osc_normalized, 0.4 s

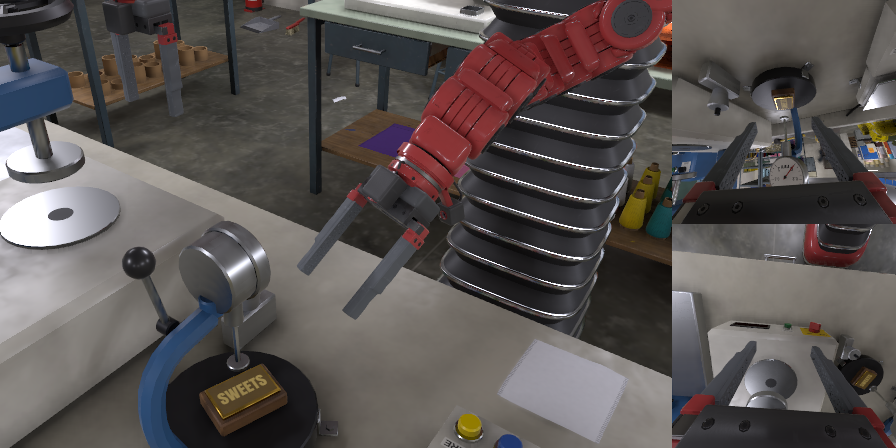R 622 -348 1050, 0 0 -100, 0 100 0, 80. L 701 12 947, 71 -26 -66, 34 94 0, 80. Camera 1128 316 1367, -69 -48 -55, -58 82 1

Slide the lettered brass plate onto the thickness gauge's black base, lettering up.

done
